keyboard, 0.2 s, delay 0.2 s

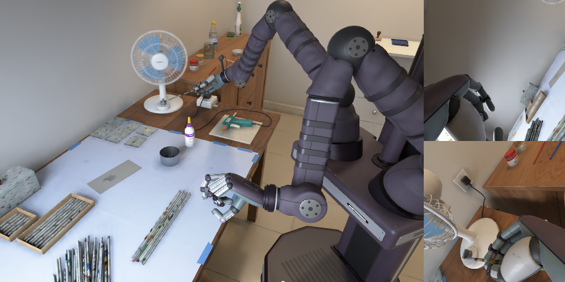R -73 614 1390, -87 38 -33, -16 41 90, 0, tips 15 36 139, 21 46 141, 4 46 141, -13 43 136, -27 44 120. L -7 558 539, -81 57 -9, 55 71 -44, 16, tips 15 -19 122, 16 -64 122, 7 -35 79, -9 -32 70, -22 -32 62. Camera 739, 1 56 83, 100 -1 0

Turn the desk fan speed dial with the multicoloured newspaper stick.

R> a2
